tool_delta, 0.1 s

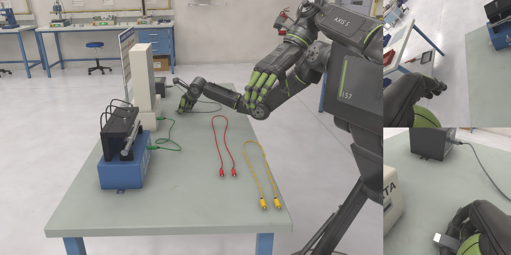R -82 570 1431, -44 90 -2, 0 2 100, 4, tips 18 32 106, 19 57 108, 7 45 62, -10 43 56, -22 42 51. L 181 258 725, 0 100 0, 91 0 41, 96, tips 15 12 123, 21 -106 124, 4 -106 125, -13 -107 122, -28 -104 102. Base. Camera 1446, -1 41 91, 100 3 0

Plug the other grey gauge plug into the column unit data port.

R500500501500500500496t500503498i500495498m500500500r500500500l501499501 L500500500 B500500500
